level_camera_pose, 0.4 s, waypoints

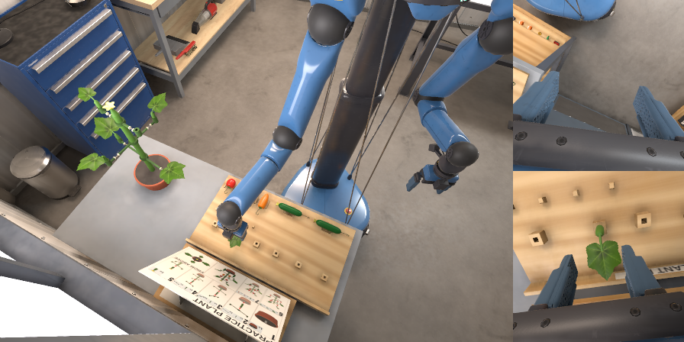R -97 1038 321, 0 100 4, 90 2 -44, 57. L 588 934 450, 0 100 0, 99 0 -11, 94. Base. Camera 1158, -2 87 49, 100 2 0
R476760330500600504590502456057 L647733362500600500599500489094 B500500500

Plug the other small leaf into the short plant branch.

R476771330502600503589500455057
